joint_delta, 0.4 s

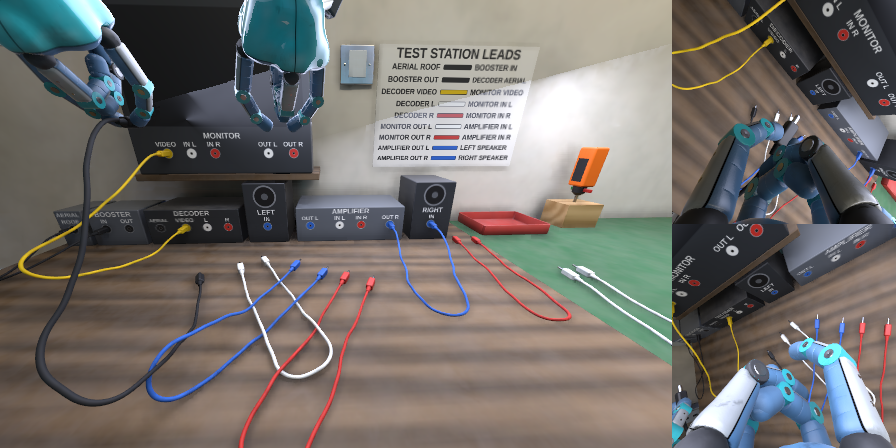R joints 109 28 -79 101 -112 72 80, 478 71 1084, 60 26 -76, -69 -30 -65, 0, tips 0 17 97, 15 0 123, 0 -16 71, -15 0 123. L joints 86 71 -60 134 -113 93 89, 452 241 1087, 64 9 -76, 75 11 65, 0, tips 0 -17 96, 10 0 122, 0 16 70, -10 0 122. Torso joints 427. Base. Head 0 20. Camera 170 0 1060, 94 0 -35, 0 -100 0

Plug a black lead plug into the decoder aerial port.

R500500500500501500500500t500507488i500500500m500499508r500500500 L607507576448658501368500t500494489i483500490m500501508r518500489 B500500500
